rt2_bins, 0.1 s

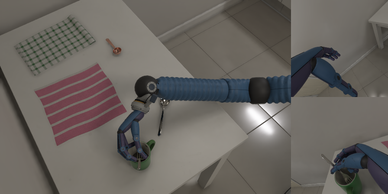R 877 -612 122, 23 90 -38, 97 -25 -1, 19, tips 15 25 144, 23 59 142, 6 59 142, -9 32 70. L 712 -30 303, 0 0 -100, -100 0 0, 116, tips 15 27 139, 23 -111 142, 6 -111 142, -10 -112 137. Camera 991 -325 994, -25 -46 -85, -84 54 -5

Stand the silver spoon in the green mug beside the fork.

0 124 119 135 126 129 126 199 128 128 128 128 128 128 128 128 128 128 128 128 128 128 128 128 128 128 0 128 128 128 128 128 128 128 128 128 128 128 128
